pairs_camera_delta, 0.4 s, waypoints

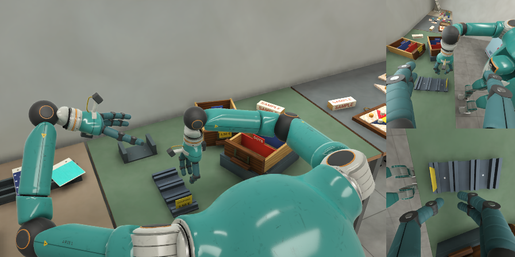R -12 158 1270, -8 81 59, -39 -57 72, 25, tips 0 -22 145, 12 21 147, -12 21 146. L -174 5 1062, 86 17 49, 39 41 -83, 126, tips 0 75 145, 12 -74 147, -12 -74 147. Base. Camera 970, -3 -82 -57

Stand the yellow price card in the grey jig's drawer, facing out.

R: position x=+0 y=+9 z=+6 rotation rx=+0.0 ry=-0.4 rz=-0.2 grip=+1 thumb thumb_x=+0 thumb_y=+0 thumb_z=+0 index index_x=+0 index_y=+1 index_z=-1 middle middle_x=+0 middle_y=+1 middle_z=+0 | L: position x=+0 y=+0 z=+0 | base forward=+0 left=+0 turn_left=+0.0
